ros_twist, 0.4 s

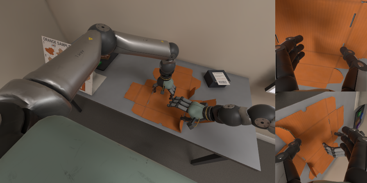R 459 -49 130, 18 66 -73, 19 70 69, 99, tips 0 -59 145, 23 57 147, 0 57 147, -23 57 147. L 585 55 65, 2 -9 -100, -3 100 -9, 90, tips 0 58 146, 23 -50 147, 0 -50 147, -23 -50 147. Base. Head 24 54. Camera 121 28 691, 53 24 -81, 41 -91 0

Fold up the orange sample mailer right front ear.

right_twist: {linear: {x: 0.053, y: 0.013, z: -0.015}, angular: {x: -0.37, y: 0.06, z: 0.13}}
right_gripper: {position: 0.126}
right_thumb: {thumb_x: 0.000, thumb_y: -0.042, thumb_z: -0.004}
right_index: {index_x: 0.000, index_y: 0.033, index_z: 0.000}
right_middle: {middle_x: 0.000, middle_y: 0.031, middle_z: 0.001}
right_ring: {ring_x: 0.000, ring_y: 0.029, ring_z: 0.000}
left_twist: {linear: {x: 0.055, y: 0.066, z: 0.040}, angular: {x: -0.31, y: -0.04, z: 0.10}}
left_gripper: {position: 0.062}
left_thumb: {thumb_x: 0.000, thumb_y: -0.025, thumb_z: -0.002}
left_index: {index_x: 0.000, index_y: 0.033, index_z: 0.000}
left_middle: {middle_x: 0.000, middle_y: 0.034, middle_z: 0.000}
left_ring: {ring_x: 0.000, ring_y: 0.034, ring_z: 0.000}
cmd_vel: {linear: {x: 0.000, y: 0.000}, angular: {z: 0.000}}
head: {pan: 0.00, tilt: 0.00}
